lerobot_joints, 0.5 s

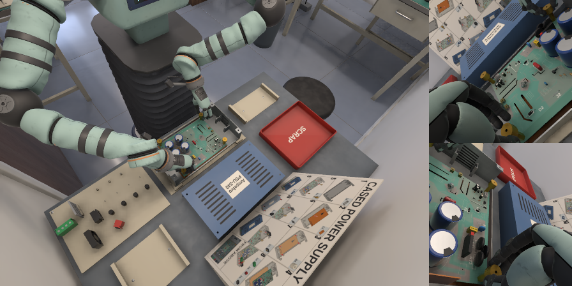R joints 38 56 -53 93 92 -51 -13, 467 -211 47, -1 -1 -100, 52 86 -1, 8, tips 12 28 104, 17 49 106, 3 49 105. L joints 81 15 -109 110 64 -102 163, 334 -26 48, 0 -1 -100, -100 -3 0, 20, tips 12 -23 105, 18 -55 106, 3 -56 105. Torso joints 322. Base. Camera 699 -353 731, -31 37 -88, 66 75 8
{"right_j1.pos": 38.2, "right_j2.pos": 55.6, "right_j3.pos": -53.0, "right_j4.pos": 92.8, "right_j5.pos": 92.3, "right_j6.pos": -50.7, "right_j7.pos": -13.5, "right_grip.pos": 10, "right_thumb_x.pos": 12.1, "right_thumb_y.pos": 28.2, "right_thumb_z.pos": 104.1, "right_index_x.pos": 17.4, "right_index_y.pos": 49.5, "right_index_z.pos": 105.7, "right_middle_x.pos": 3.2, "right_middle_y.pos": 48.7, "right_middle_z.pos": 105.4, "left_j1.pos": 80.9, "left_j2.pos": 14.9, "left_j3.pos": -108.5, "left_j4.pos": 109.9, "left_j5.pos": 64.0, "left_j6.pos": -101.8, "left_j7.pos": 162.9, "left_grip.pos": 25, "left_thumb_x.pos": 12.4, "left_thumb_y.pos": -23.0, "left_thumb_z.pos": 104.8, "left_index_x.pos": 18.0, "left_index_y.pos": -55.3, "left_index_z.pos": 105.7, "left_middle_x.pos": 3.2, "left_middle_y.pos": -55.6, "left_middle_z.pos": 105.4, "t1.pos": 322.3, "forward.pos": 0.0, "left.pos": 0.0, "turn_left.pos": 0.0}

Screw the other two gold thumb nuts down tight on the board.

{"right_j1.pos": 25.6, "right_j2.pos": 46.9, "right_j3.pos": -41.0, "right_j4.pos": 106.3, "right_j5.pos": 46.2, "right_j6.pos": -70.5, "right_j7.pos": 59.5, "right_grip.pos": 0, "right_thumb_x.pos": 15.4, "right_thumb_y.pos": 41.7, "right_thumb_z.pos": 99.5, "right_index_x.pos": 17.4, "right_index_y.pos": 37.2, "right_index_z.pos": 101.5, "right_middle_x.pos": 3.7, "right_middle_y.pos": 44.3, "right_middle_z.pos": 103.1, "left_j1.pos": 80.1, "left_j2.pos": 14.4, "left_j3.pos": -107.7, "left_j4.pos": 109.6, "left_j5.pos": 65.7, "left_j6.pos": -104.2, "left_j7.pos": 164.8, "left_grip.pos": 24, "left_thumb_x.pos": 12.4, "left_thumb_y.pos": -23.4, "left_thumb_z.pos": 104.8, "left_index_x.pos": 18.1, "left_index_y.pos": -55.3, "left_index_z.pos": 105.7, "left_middle_x.pos": 3.3, "left_middle_y.pos": -56.0, "left_middle_z.pos": 105.1, "t1.pos": 322.0, "forward.pos": 0.0, "left.pos": -0.1, "turn_left.pos": 0.0}
